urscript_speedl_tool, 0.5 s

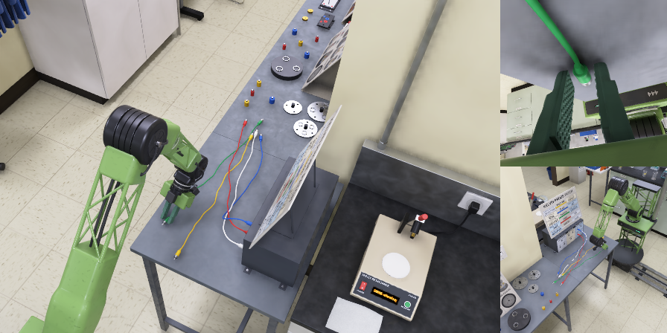R -218 1504 904, -37 79 -49, 80 0 -60, 22. Base. Camera 1509, 4 79 61, 100 -5 0

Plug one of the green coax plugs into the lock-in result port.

speedl(in_tool([0.004, 0.000, 0.005, 0.00, 0.00, 0.00]), a=5)
rq_move(251)
set_base([0.000, 0.000, 0.000])
